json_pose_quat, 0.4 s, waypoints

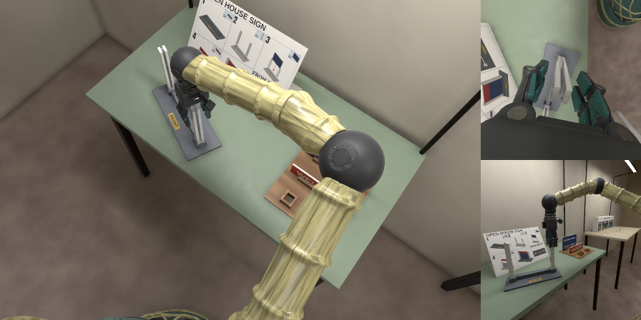R 777 -89 203, 0 0 -100, -50 86 0, 54. Camera 162 -236 1237, 41 0 -91, 5 -100 2
{"arm": {"position": [0.777, -0.089, 0.203], "rotation": [0.001, 0.261, -0.965, -0.001], "gripper": 0.054}}

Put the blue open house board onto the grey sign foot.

{"arm": {"position": [0.773, -0.110, 0.276], "rotation": [-0.001, 0.270, -0.963, -0.001]}}
